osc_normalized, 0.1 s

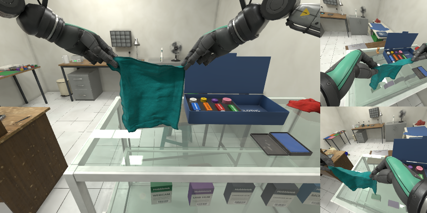R 556 -74 285, 0 71 -70, 100 -1 0, 0, tips 7 45 124, 18 44 123, 6 46 63, -10 43 56, -22 42 51. L 549 129 289, -1 -71 -71, -100 1 0, 0, tips 15 -40 125, 24 -50 125, 7 -50 126, -10 -43 56, -22 -42 51. Base. Head 0 23. Camera 129 0 368, 89 0 -46, 0 -100 0

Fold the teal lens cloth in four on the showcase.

[0.000, 0.000, 0.000, 0.000, 0.000, 0.000, 1.00, 0.000, 0.000, 0.000, 0.000, 0.000, 0.000, 0.000, 0.000, 0.000, 0.000, 0.000, 0.000, 0.000, 0.000, 0.000, 0.000, 0.000, 0.000, 0.000, 0.000, 0.000, 1.00, 0.000, 0.000, 0.000, 0.000, 0.000, 0.000, 0.000, 0.000, 0.000, 0.000, 0.000, 0.000, 0.000, 0.000, 0.000, 0.000, 0.000, 0.000, 0.000, 0.000]
